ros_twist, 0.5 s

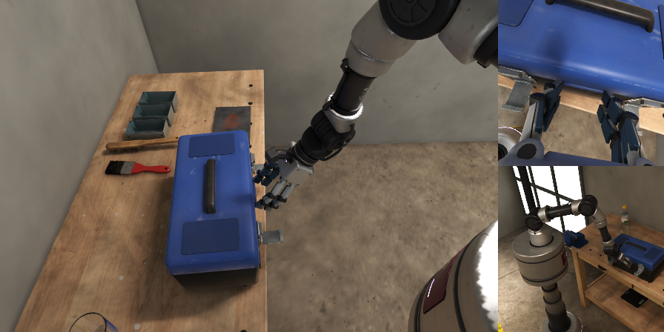R 572 34 132, 37 45 -81, 77 -64 0, 70. Camera 230 363 807, 49 -41 -77, -69 -72 -6

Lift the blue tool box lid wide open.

twist: {linear: {x: 0.016, y: 0.017, z: 0.121}, angular: {x: -0.01, y: 0.00, z: 0.00}}
gripper: {position: 0.061}
